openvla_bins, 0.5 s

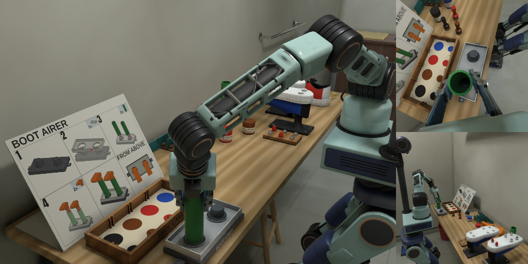R -9 171 945, 1 59 81, 100 1 -2, 43. Base. Camera 663, 0 -91 -41

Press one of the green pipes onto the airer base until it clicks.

127 126 126 127 127 129 123 128 128 128
